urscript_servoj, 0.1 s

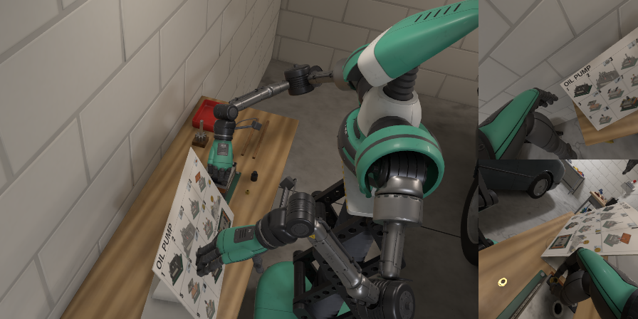R joints 51 36 -64 94 86 -66 -50, 425 -34 85, 0 0 -100, -7 100 0, 1, tips 16 34 123, 16 57 124, 7 44 65, -10 41 58, -22 40 53. L joints 2 57 41 118 66 -101 4, 372 465 342, 0 0 -100, -100 0 0, 96, tips 15 12 123, 21 -106 124, 4 -106 125, -13 -107 122, -28 -104 102. Torso joints 369. Base. Camera 390 1023 1132, 0 -74 -67, -99 -9 11
servoj([0.8872, 0.6290, -1.1200, 1.6343, 1.4949, -1.1456, -0.8712]) # right
rq_move(251) # right
set_thumb([0.016, 0.034, 0.123]) # right
set_index([0.016, 0.057, 0.124]) # right
set_middle([0.007, 0.044, 0.065]) # right
set_ring([-0.010, 0.041, 0.058]) # right
set_little([-0.022, 0.040, 0.053]) # right
servoj([0.0304, 0.9891, 0.7169, 2.0540, 1.1558, -1.7673, 0.0687]) # left
rq_move(0) # left
set_thumb([0.015, 0.012, 0.123]) # left
set_index([0.021, -0.106, 0.124]) # left
set_middle([0.004, -0.106, 0.125]) # left
set_ring([-0.013, -0.107, 0.122]) # left
set_little([-0.028, -0.104, 0.102]) # left
set_torso([0.369])
set_base([0.000, 0.000, 0.0000])

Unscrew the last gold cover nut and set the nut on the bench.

servoj([0.9303, 0.5542, -1.1284, 1.5090, 1.6025, -1.2855, -1.1494]) # right
rq_move(255) # right
set_thumb([0.016, 0.036, 0.122]) # right
set_index([0.017, 0.055, 0.123]) # right
set_little([-0.022, 0.039, 0.053]) # right
servoj([0.0306, 0.9892, 0.7175, 2.0547, 1.1565, -1.7682, 0.0694]) # left
